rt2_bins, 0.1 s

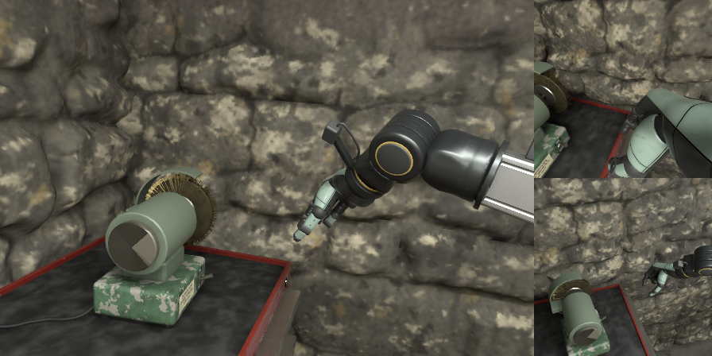R 330 700 1128, -5 55 -83, 100 8 -1, 24, tips 15 20 124, 15 73 125, 6 44 74, -10 40 66. Camera -298 611 1344, 95 23 -21, 25 -96 7

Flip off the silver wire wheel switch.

0 126 137 123 137 128 128 201 128 129 128 128 126 128 128 128 128 128 128 128
